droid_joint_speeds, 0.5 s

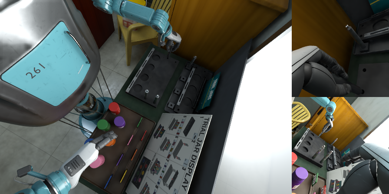R joints 0 44 -12 129 79 -62 -40, 319 -142 1088, 11 32 -94, 29 89 34, 96, tips 15 -12 123, 21 106 124, 4 106 125. L joints -15 35 12 109 11 -69 47, 353 488 960, 0 0 -100, -74 -67 0, 9, tips 16 -35 124, 22 -58 125, 4 -60 125. Torso joints 491. Base. Camera 425 -88 1578, -10 35 -93, 89 45 7

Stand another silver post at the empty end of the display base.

[0.00, 0.00, 0.00, 0.00, 0.00, 0.00, 0.00, 0.00, 0.000, 0.000, 0.000, 0.000, 0.000, 0.000, 0.000, 0.000, 0.000, 0.04, -0.06, -0.07, -0.09, -0.12, 0.07, 0.03, 1.00, 0.000, 0.000, 0.000, -0.001, 0.002, 0.000, 0.000, 0.000, 0.000, 0.000, 0.000, 0.000, 0.000]
